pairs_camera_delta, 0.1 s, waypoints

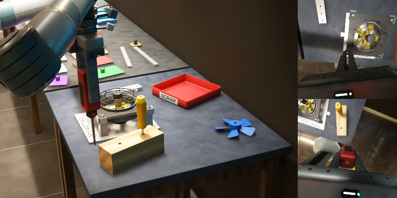R -151 -13 1222, 4 90 42, 50 35 -79, 42. L -200 -52 1673, 3 91 42, 57 33 -75, 8. Base. Camera 777, -3 -91 -42

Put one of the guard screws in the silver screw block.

R: position x=+0 y=-1 z=+0 rotation rx=+0.0 ry=-0.8 rz=+0.0 grip=-10 | L: position x=+45 y=-37 z=+57 rotation rx=+0.1 ry=+2.0 rz=+1.0 grip=-8 | base forward=+0 left=+0 turn_left=+0.0
